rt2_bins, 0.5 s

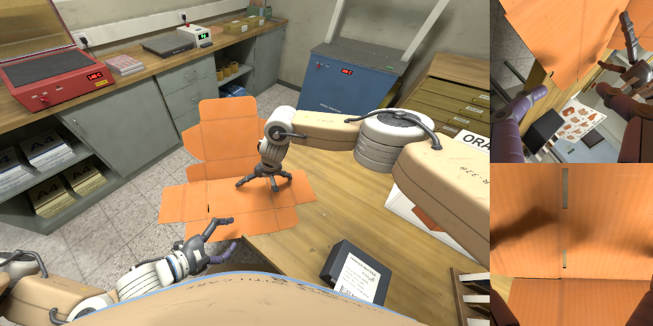R 436 -72 868, 14 2 -99, -15 99 0, 126, tips 0 -101 127, 0 102 129. L 234 42 915, 56 -69 -46, 70 11 70, 60, tips 0 39 146, 0 -38 147. Base. Head 0 52. Camera 92 2 1430, 62 0 -79, 0 -100 0

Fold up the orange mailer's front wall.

0 128 127 111 128 128 128 0 128 128 128 128 128 128 128 127 128 128 128 128 134 128 128 128 128 128 128 128 128 128 128 128
